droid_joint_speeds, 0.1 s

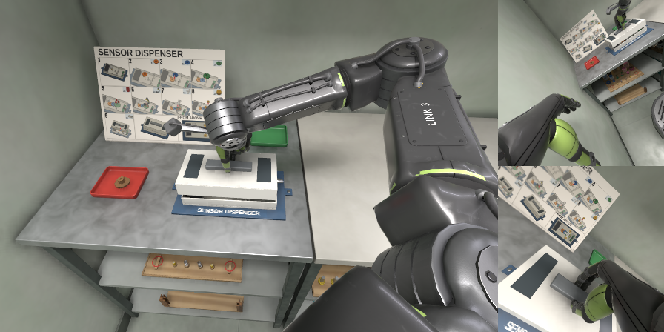R joints 105 53 -114 119 56 -85 109, 477 -266 908, 0 1 -100, 78 -63 -1, 23, tips 16 28 124, 24 66 126, 7 66 125, -10 43 56, -22 42 51. L joints -18 69 70 122 106 -106 -8, 268 415 1075, 0 0 -100, -85 53 0, 96, tips 15 12 123, 21 -106 124, 4 -106 125, -13 -107 122, -28 -104 102. Torso joints 372. Base. Head -36 45. Camera 87 -47 1343, 57 -41 -71, -59 -81 0

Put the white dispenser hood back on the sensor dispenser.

[0.00, 0.00, 0.00, 0.00, 0.00, 0.00, 0.00, 0.91, 0.000, 0.000, 0.000, 0.000, 0.000, 0.000, 0.000, 0.000, 0.000, 0.000, 0.000, 0.000, 0.000, 0.000, 0.000, 0.00, 0.00, 0.00, 0.00, 0.00, 0.00, 0.00, 0.00, 0.000, 0.000, 0.000, 0.000, 0.000, 0.000, 0.000, 0.000, 0.000, 0.000, 0.000, 0.000, 0.000, 0.000, 0.000, 0.000, 0.000, 0.000, 0.00, 0.00, 0.00]
